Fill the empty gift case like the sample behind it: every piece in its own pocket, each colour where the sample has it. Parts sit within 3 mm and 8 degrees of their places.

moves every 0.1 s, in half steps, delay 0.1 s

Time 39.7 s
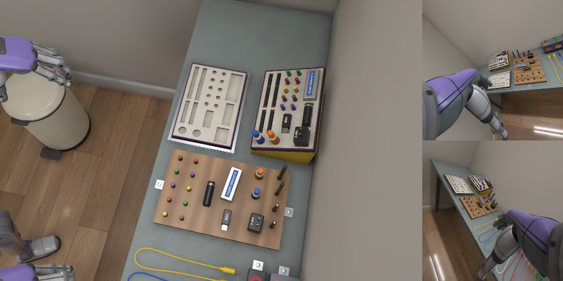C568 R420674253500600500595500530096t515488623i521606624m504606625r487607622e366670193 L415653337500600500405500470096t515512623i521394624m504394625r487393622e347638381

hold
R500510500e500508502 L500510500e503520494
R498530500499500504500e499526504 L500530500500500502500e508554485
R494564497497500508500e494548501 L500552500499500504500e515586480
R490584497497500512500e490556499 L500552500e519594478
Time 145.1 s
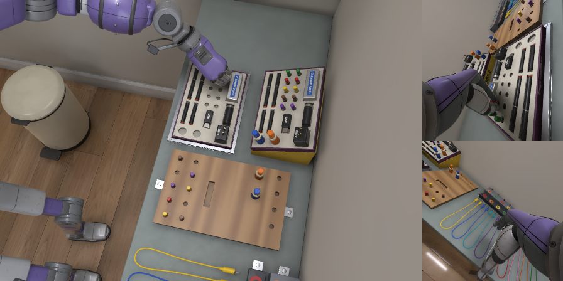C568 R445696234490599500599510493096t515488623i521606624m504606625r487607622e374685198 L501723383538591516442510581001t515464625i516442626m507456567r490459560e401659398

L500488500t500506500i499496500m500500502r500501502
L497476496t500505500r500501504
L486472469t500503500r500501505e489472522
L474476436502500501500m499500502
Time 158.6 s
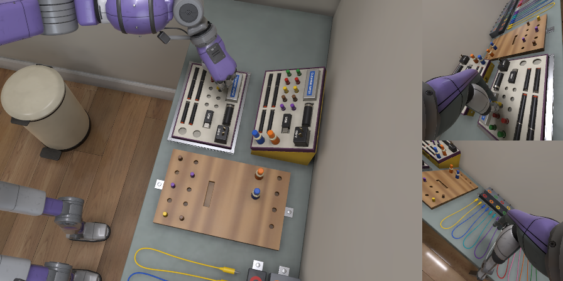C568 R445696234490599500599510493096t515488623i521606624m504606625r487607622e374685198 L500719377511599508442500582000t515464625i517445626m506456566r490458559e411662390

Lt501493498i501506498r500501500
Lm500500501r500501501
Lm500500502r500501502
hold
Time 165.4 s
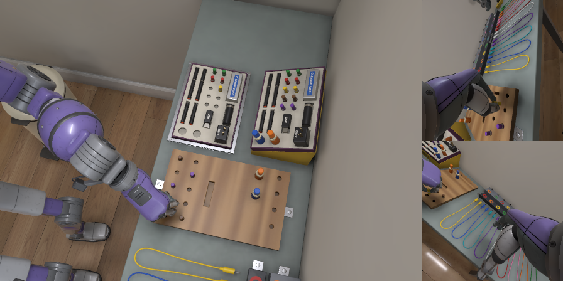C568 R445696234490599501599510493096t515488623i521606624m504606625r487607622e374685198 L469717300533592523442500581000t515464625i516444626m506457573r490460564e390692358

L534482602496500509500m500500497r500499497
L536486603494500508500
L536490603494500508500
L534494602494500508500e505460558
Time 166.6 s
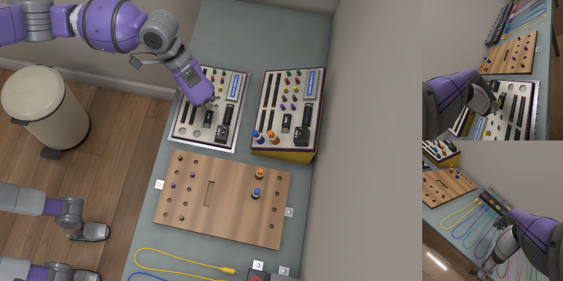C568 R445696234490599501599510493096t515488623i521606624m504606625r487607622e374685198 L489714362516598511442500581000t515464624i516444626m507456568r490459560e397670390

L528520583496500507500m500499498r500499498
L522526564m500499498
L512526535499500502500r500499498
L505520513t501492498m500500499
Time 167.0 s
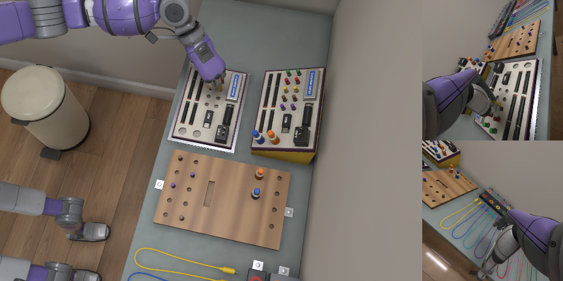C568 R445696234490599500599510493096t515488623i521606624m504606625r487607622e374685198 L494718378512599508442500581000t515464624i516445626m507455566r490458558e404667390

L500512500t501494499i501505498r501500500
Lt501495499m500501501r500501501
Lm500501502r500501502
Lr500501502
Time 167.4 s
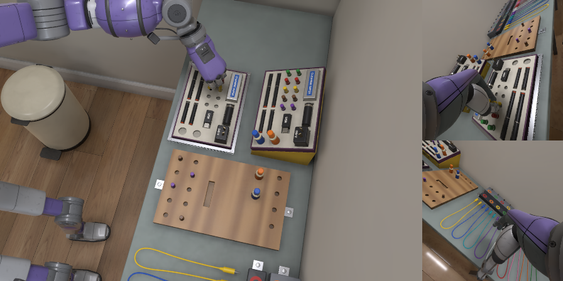C568 R445696234490599500599510493096t515488623i521606624m504606625r487607622e374685198 L494720378511599508442500581000t515464625i516444626m507456566r490458558e405667389

Lm500500502
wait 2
L502504501502500501500
L504510502
L507510504
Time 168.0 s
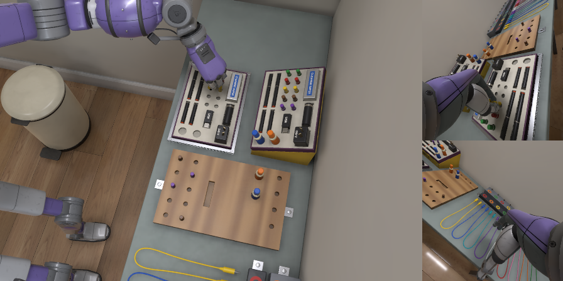C568 R445696234490599500599510493096t515488623i521606624m504606625r487607622e374685198 L494721379511599509442499581000t516464625i516444626m507456568r490459560e405667389

L506506505501500498500
L502504501509500487500
L493506496519500476500
L487506491525500468500
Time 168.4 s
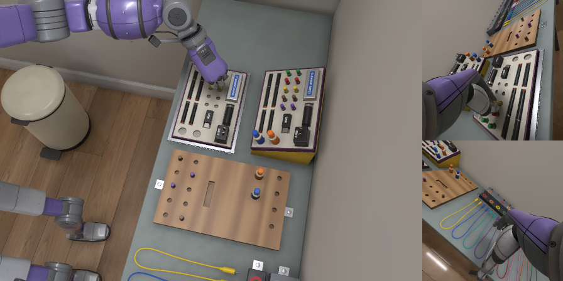C568 R445696234490599500599510493096t515488623i521606624m504606625r487607622e374685198 L495722379516598513442499581000t516464625i516444626m507456568r490459560e405668389

L488504492523500467500
L492506494513502478500
L496504498
hold
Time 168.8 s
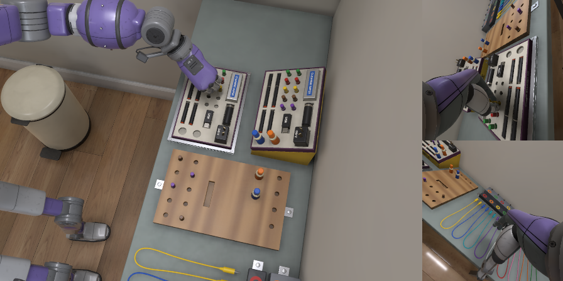C568 R444696234490599501599510493096t515488623i521606624m504606625r487607622e374685198 L494723378534591525442499581000t516464625i516444626m507456568r490459560e393670391

hold
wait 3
L500502500t500497499i500502499
Lt500501500i500501500
L500502500i500499500
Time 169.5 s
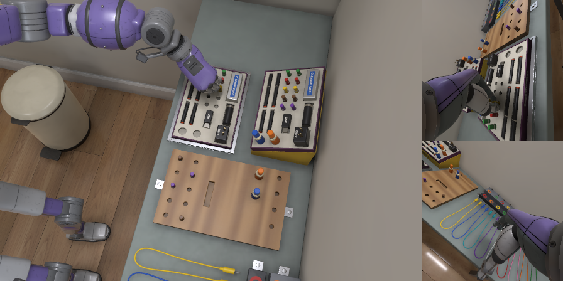C568 R445696234490599500599510493096t515488623i521606624m504606625r487607622e374685198 L494723378534591525442499581000t516464625i516444626m507456568r490459560e393671391

Lt500502500i500498500
Lt500502500i500498500
L500498500t500503500i499497500
L500488500t500504500i499495500m500500502r500501502
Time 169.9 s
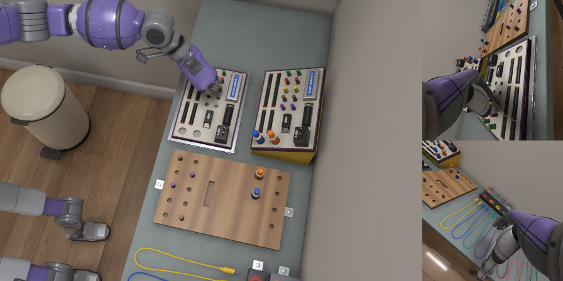C568 R445696234490599500599510493096t515488623i521606624m504606625r487607622e374685198 L494723378534591525442499581003t515467625i516442626m507456568r490459560e393671391

L498476495t500502500m500501503r500501504
L493472465m500501504r500501505
L485476430m500501503r500500504e490514488
L480484401m500500502
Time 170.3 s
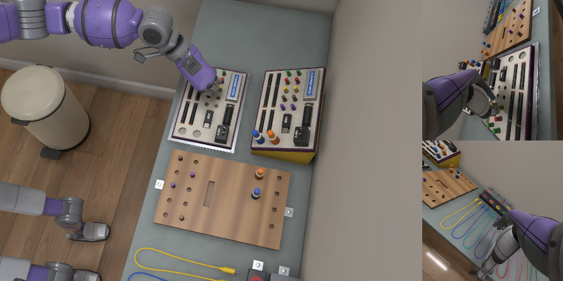C568 R445696234490599500599510493096t515488623i521606624m504606625r487607622e374685198 L493719374534591525442499581007t515469625i515438626m507457572r490460564e392670392

L476488390m500499502
L475494387r500500501
L475496387
L476498386
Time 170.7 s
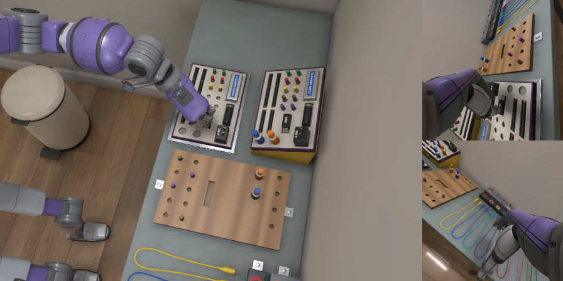C568 R445696234490599500599510493096t515488623i521606624m504606625r487607622e374685198 L489717354534591525442499581008t515469625i515437626m507456574r490460566e391676386

L475500383e505546436
L476502386
L475504383
L476502386
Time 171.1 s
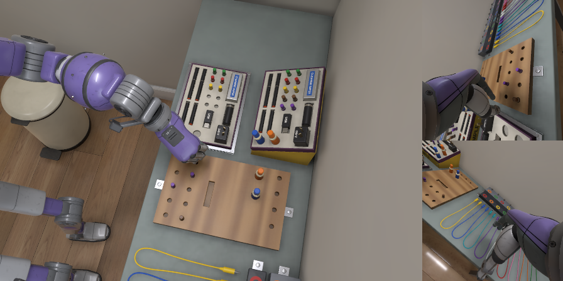C568 R445696234490599500599510493096t515488623i521606624m504606625r487607622e374685198 L484717328534591525442499581008t515469625i515437626m507456574r490460566e392684374

L475506387
L475508387
L475512387
L479516403
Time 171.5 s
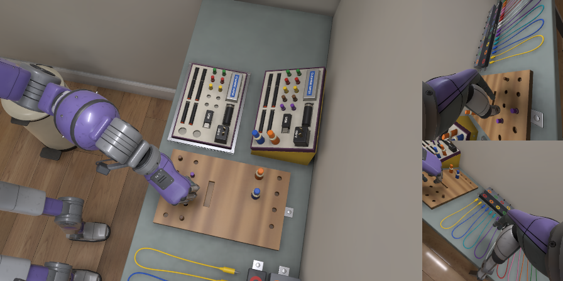C568 R445696234490599500599510493096t515488623i521606624m504606625r487607622e374685198 L479718304534591525442499581008t515469625i515437626m507456574r490460566e394691359

L483522422
L491528455
L496528485
L498518499
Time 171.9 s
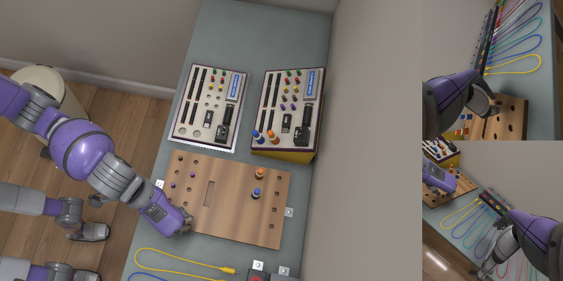C568 R445696234490599500599510493096t515488623i521606624m504606625r487607622e374685198 L477723291534591525442499581008t515469625i515437626m507456574r490460566e394694347

hold
L500500500
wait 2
L502502501499500497500t500494500i501506500
hold
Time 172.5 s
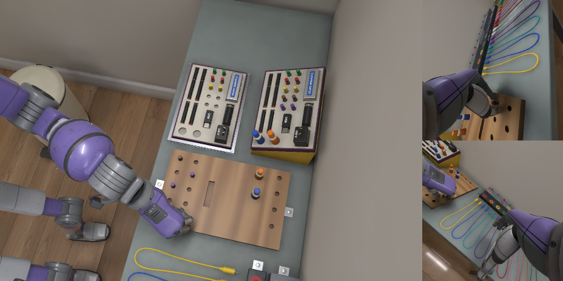C568 R445696234490599500599510493096t515488623i521606624m504606625r487607622e374685198 L476724291534591525442499581008t515469625i515437626m507456574r490460566e393694347

L500502500t500494500i501507500
Lt500494500i501507500
Lt500498499i501504499
L500500500t500494498i501507498m500500499r500500499
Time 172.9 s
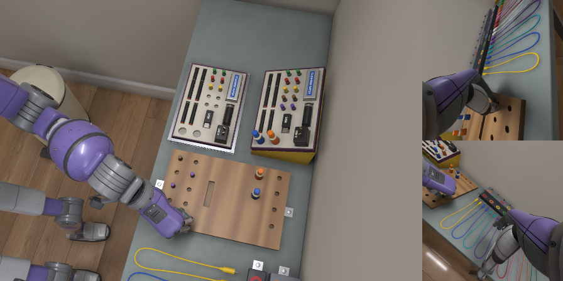C568 R445696234490599500599510493096t515488623i521606624m504606625r487607622e374685198 L477724291535590524442500581000t515464625i516443627m507456574r490460566e393694347

L500488500t500492496i501508496m500500497r500500497
L502474505t501493497i501507497
L510464529499498502500t501494498i501506498m500500497r500500497
L519466561497496505500t501494499m500500497r500500497
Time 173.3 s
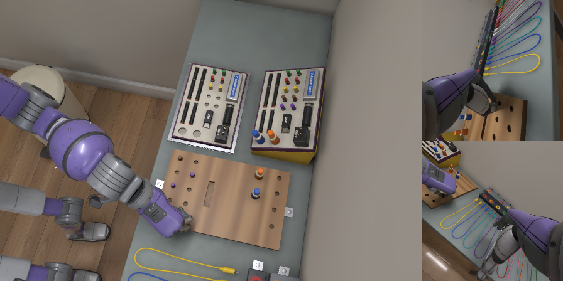C568 R445696234490599500599510493096t515488623i521606624m504606625r487607622e374685198 L477722291535591524442500581000t515463624i516444626m507456572r490460564e393694347

L526476587494496508500m500500497
L532482603493494510500r500499498e510482561
L533488605493494510500
L533492605493494510500
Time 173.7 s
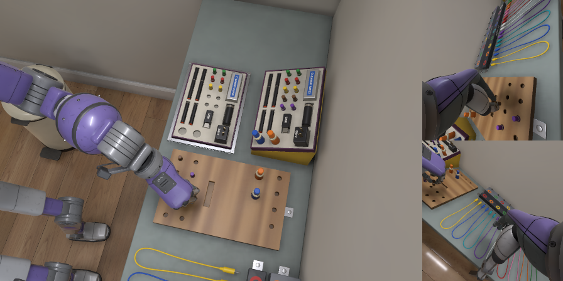C568 R445696234490599501599510493096t515488623i521606624m504606625r487607622e374685198 L481717307530593522440500580000t515463625i516444626m507456568r490459561e396691357

L535494609494494508500
L533494608494494508500
L532496607493494510500
L533498608493494510500
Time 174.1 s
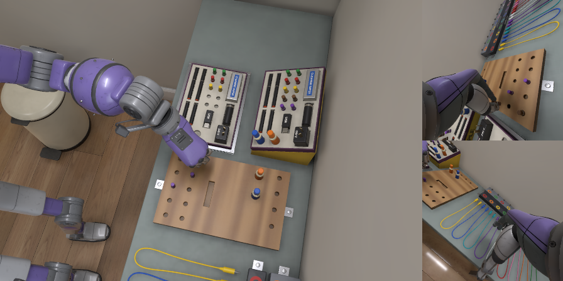C568 R445696234490599501599510493096t515488623i521606624m504606625r487607622e374685198 L487715328523596519436500577000t515463625i516444626m507456568r490459560e398685370

L533500605494494508500e514472536
L533502608494494508500e516472530
L532506607493496510500e522472527
L532506607494496508500
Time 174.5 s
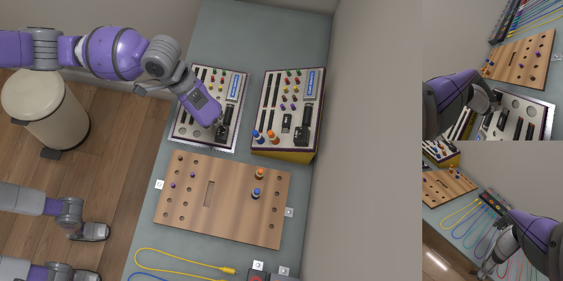C568 R445696234490599501599510493096t515488623i521606624m504606625r487607622e374685198 L493715348517597515434500575000t515463625i516444626m507456568r490459560e401679378

L528512592495496506500t501493498i501508498
L521516571496496504500t501492498m500500499r500500499
L513520542i501509497m500500498
L504518515t502491498m500500497r500499498
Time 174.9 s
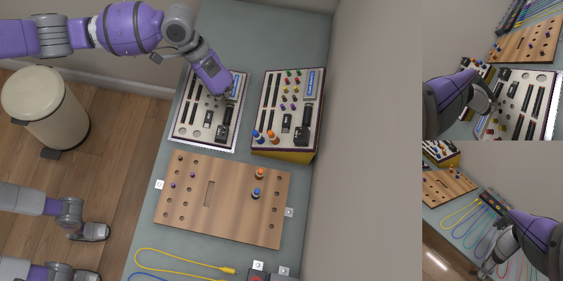C568 R445696234490599500599510493096t515488623i521606624m504606625r487607622e374685198 L498717368511599510432500573000t515463625i516444626m507456568r490459560e406674382

L500512500t501494498i501507497m500500498
Li501506498m499500500r500499500
Lm500500502r500501501
hold
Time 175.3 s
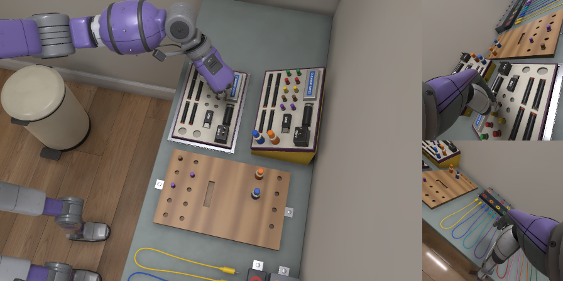C568 R445696234490599500599510493096t515488623i521606624m504606625r487607622e374685198 L499720371510599510431500573000t515464625i516444626m507456566r490458558e407674381

Lr500501501
hold
hold
L501504503493498496500
L500508504488496492500
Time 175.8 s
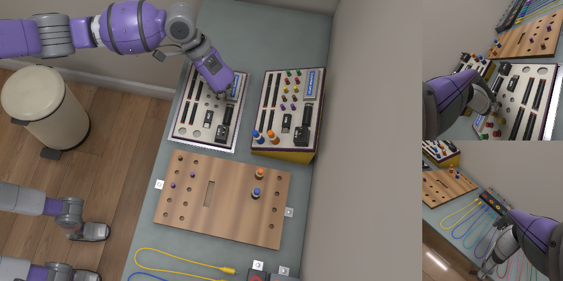C568 R445696234490599500599510493096t515488623i521606624m504606625r487607622e374685198 L499720371511599510431500572000t516463624i516443626m507456567r490459560e407674381

L501510507490496493500
L504506506498498495500
L503504499512500488500
L495506493522500478500
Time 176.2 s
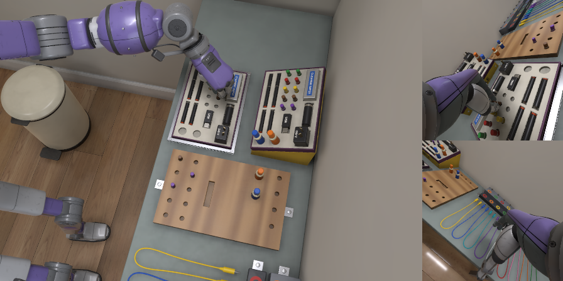C568 R445696234490599500599510493096t515488623i521606624m504606625r487607622e374685198 L500721372515599505430507571000t516463624i516444626m507456568r490459560e405675381

L487508489528500471500
L487508489528500471500
L495506493518500482500
L497504496
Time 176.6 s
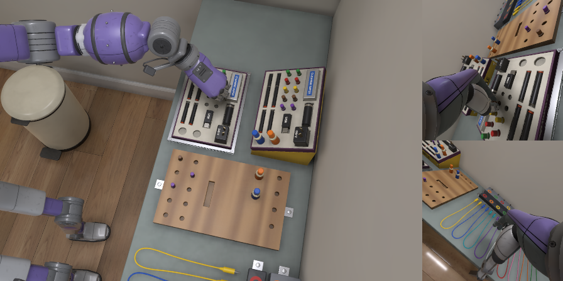C568 R444696234490599500599510493096t515488623i521606624m504606625r487607622e374685198 L499722371531592522431506572000t515463624i516444626m507456568r490459560e396679381

L500504500
hold
L500500500
hold
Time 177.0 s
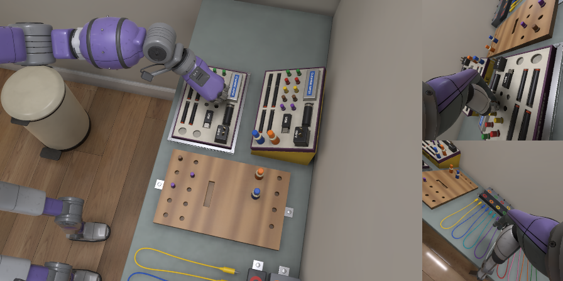C568 R445696234490599500599510493096t515488623i521606624m504606625r487607622e374685198 L498723371534591525431506572000t515463624i516444626m507456568r490459560e394680381

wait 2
Lt500497499i500503499
L500502500t499500500i500501500
Lt500501500i500499500
Lt500502500i500498500
Lt501502500i500498500
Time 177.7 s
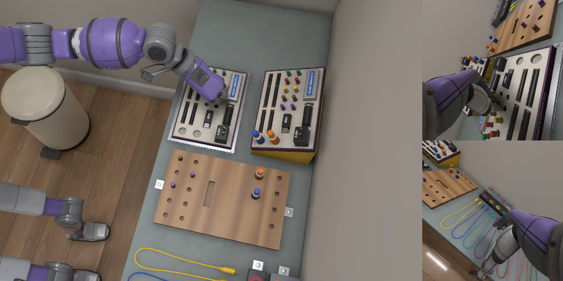C568 R445696234490599500599510493096t515488623i521606624m504606625r487607622e374685198 L498723371534591525431506572001t515465625i516442626m507456568r490459560e394680380

L500498500t501503500i500497500
L500488500t500504500i499495500m500500502r500501502
L497476496i499496499m500501504r500501504
L485470472502502501500r500501505
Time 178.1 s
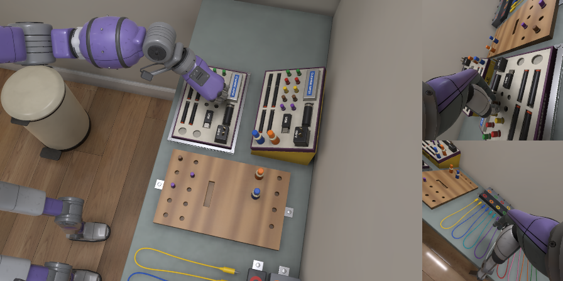C568 R445696234490599500599510493096t515488623i521606624m504606625r487607622e374685198 L498722371534591525431506572006t515468625i516439626m507456569r490459561e394680381

L467474446502506501500m499501504
L453482419504508502500m499500502r500500502e470518485
L449490410504508502500m500500502r500500501e470522476
L446496402503510504500r500500501e471524472
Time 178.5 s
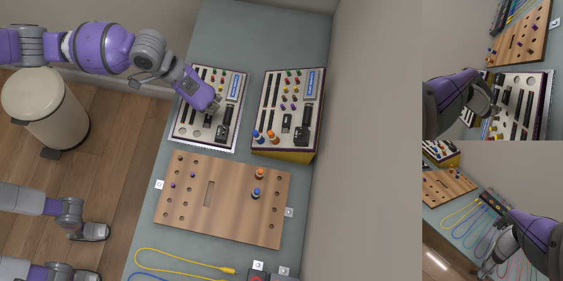C568 R445696234490599500599510493096t515488623i521606624m504606625r487607622e374685198 L492717359534590525434504575007t515469625i515437625m506457573r490460565e390681380

L443502403503510504500m500500501e472524471
L444508405503510504500e474526467
L446512406503510504500
L455520420501508503500
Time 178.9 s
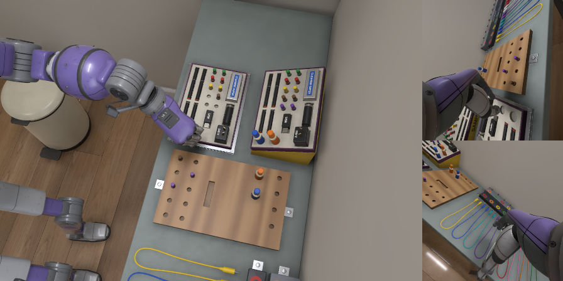C568 R445696234490599500599510493096t515488623i521606624m504606625r487607622e374685198 L480718339534591525439501579008t515469625i515437625m506457574r490460566e384686374

L465526440502506501500
L479532465
L493528488
L500520500
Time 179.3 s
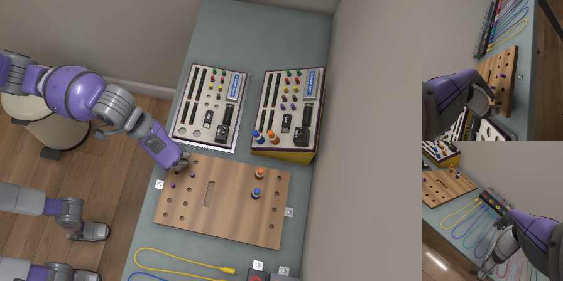C568 R445696234490599500599510493096t515488623i521606624m504606625r487607622e374685198 L474723328535591525442500581008t515469625i515437625m506457574r490460566e380690368

hold
L500500500
hold
hold
hold
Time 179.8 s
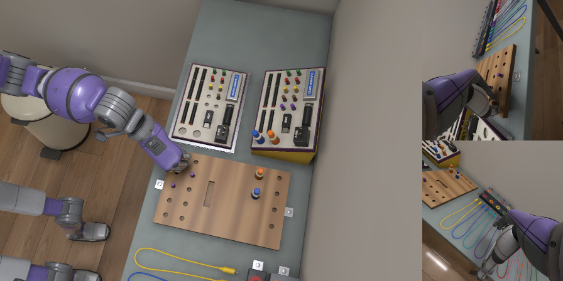C568 R445696234490599500599510493096t515488623i521606624m504606625r487607622e374685198 L474724328534591524442500581008t515469625i515437625m506457574r490460566e380690368

Lt500494500i501504500
L500502500
Li501505500
Lt500495500i500505500
Lt500495500
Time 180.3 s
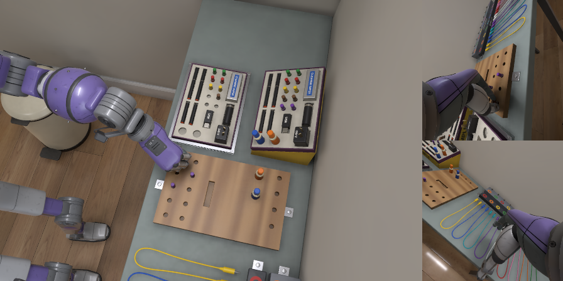C568 R445696234490599500599510493096t515488623i521606624m504606625r487607622e374685198 L474724328534591525442500581000t515464625i516441625m506457574r490460566e380690368

L500498500t500498500i500502500
L500486500t501495498i501504498m500500499r500500499
L504472506499500502500t501493497i502507497m500500497r500500497
L513462529497500505500i501507497
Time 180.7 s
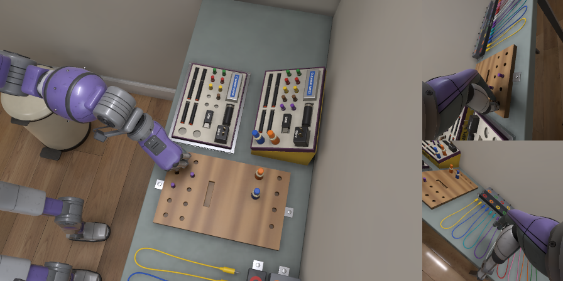C568 R445696234490599500599510493096t515488623i521606624m504606625r487607622e374685198 L474723328534591524442500581000t515463625i516442625m506457574r490460565e380690368

L524464554493500510500t500494498i500506499m500500497r500500497
L535470578491500513500t500495499i500505499m500500497r500500497e536470545
L542480595490500515500m500500497r500499498e539466544
L545488603488500516500
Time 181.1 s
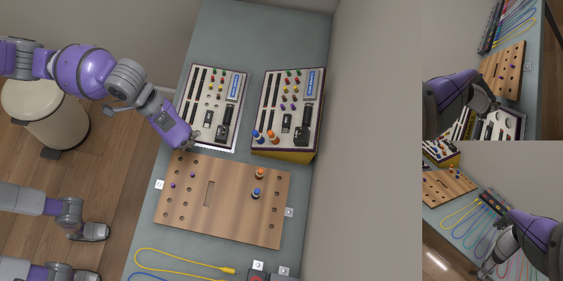C568 R445696234490599500599510493096t515488623i521606624m504606625r487607622e374685198 L479716340528594520442500581000t515463625i516443626m506457570r490460561e386685375

L545494603488500516500t501494498r500499499
L545498603490500515500
L544502600490500515500t501493498i501506498
L536512585491498513500t501492498m500499498r500500499
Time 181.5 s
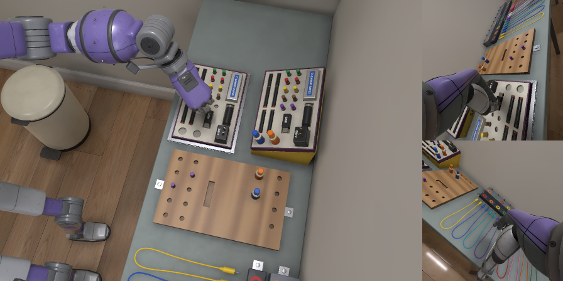C568 R445696234490599500599510493096t515488623i521606624m504606625r487607622e374685198 L488715361517598512442500582000t515463624i516443626m506457568r490459560e395677383

L527520567493498510500i501507498r500499499
L515522537m500500497r500499498
L506518514m500500498
L500512500t501493498
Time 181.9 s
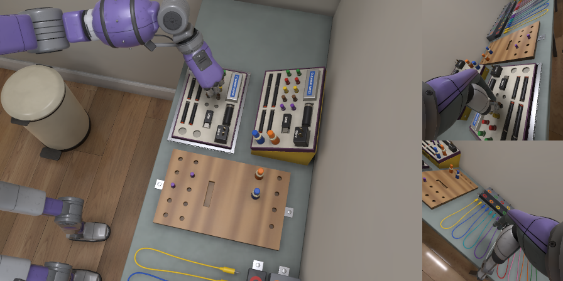C568 R445696234490599500599510493096t515488623i521606624m504606625r487607622e374685198 L493719372511599507442500581000t515462625i516443626m506456566r490458559e403673384

Lt501495498i501505498
Lm500500501r500501501
Lm500500502
Lr500501502
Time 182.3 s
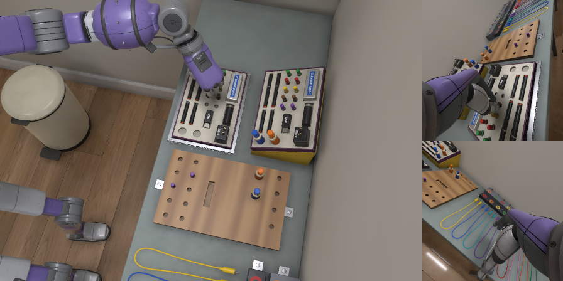C568 R445696234490599500599510493096t515488623i521606624m504606625r487607622e374685198 L492720372511599508442500581000t515463624i516443625m506456566r490458559e403673384

hold
hold
L500506504489498495500
L500510509480494490500
L502510510483494494500
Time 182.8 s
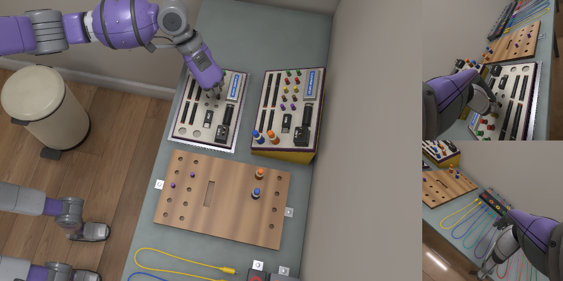C568 R445696234490599500599510493096t515488623i521606624m504606625r487607622e374685198 L493720372513599506441503581000t515463624i516443625m506456567r490459560e402674384

L506506505494498495500
L503504499509500487500
L494506495520500474500
L487506491525500468500
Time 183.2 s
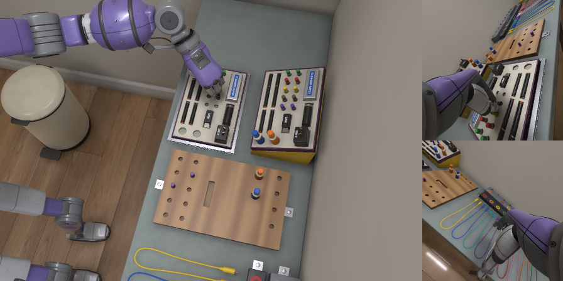C568 R445696234490599500599510493096t515488623i521606624m504606625r487607622e374685198 L493722373521598503440510579000t515463624i516443625m506456567r490459560e400675383

L488508492524500470500
L492508494517500479500
L496506496e485512490
hold
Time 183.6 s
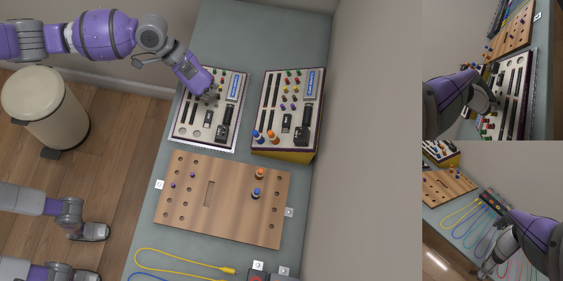C568 R445696234490599500599510493096t515488623i521606624m504606625r487607622e374685198 L492723373538591517442509581000t515463624i516443625m506456567r490459560e389679383

hold
hold
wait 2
L500502500t501497499i500502499
Lt501500500i500501500
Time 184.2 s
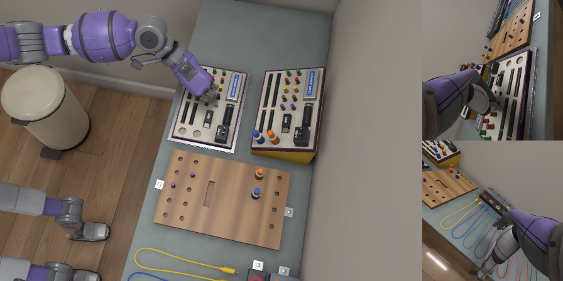C568 R445696234490599500599510493096t515488623i521606624m504606625r487607622e374685198 L492723372538591517442509581000t515463624i516443625m506456567r490459560e389680382

L500502500t500501500i500499500
Lt500502500i500498500
Lt500502500i500498500
L500498500t500503500i500497500
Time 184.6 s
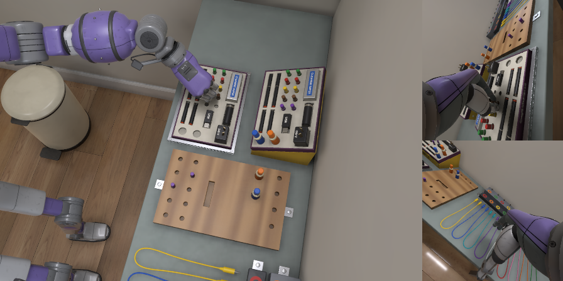C568 R445696234490599500599510493096t515488623i521606624m504606625r487607622e374685198 L492723372538591517442509581001t515464625i516442625m506456567r490459560e389680381

L500488500t500504500i500497500m500500501r500500501
L500476496i499497500m500500502r500501503
L495466473m500499503r500501504
L489462445502500501500t500501500m500500502r500501504
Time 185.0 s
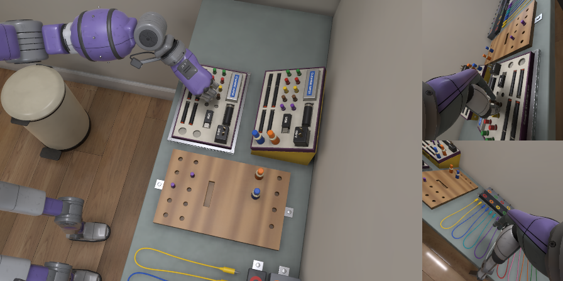C568 R445696234490599500599510493096t515488623i521606624m504606625r487607622e374685198 L492720372538591517442509581007t515468624i516438625m506456569r490460562e389680382

L485470419504500502500m500500502r500500503
L481482403505500503500m500500502
L481492395505502503500m500500502e501528458
L481498395505502503500m500500502
